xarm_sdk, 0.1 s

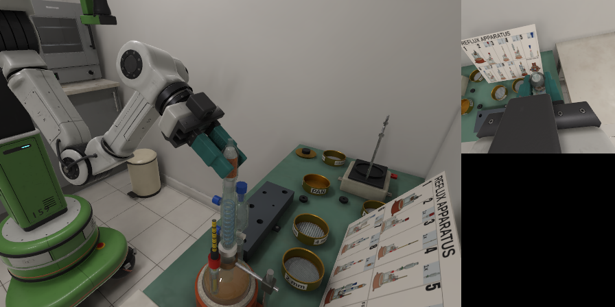R 978 28 361, 82 -3 -57, -4 -100 0, 28. Base. Camera 1154 -251 553, -47 75 -47, 84 54 2
arm.set_servo_cartesian([978.4, 28.4, 360.8, 179.8, -55.0, -1.8])
arm.set_gripper_position(252)
base.move(0.0, 0.0, 0.0)

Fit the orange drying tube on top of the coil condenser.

arm.set_servo_cartesian([978.6, 28.3, 353.0, 179.8, -55.0, -1.8])
arm.set_gripper_position(0)
base.move(0.0, -0.1, 0.0)
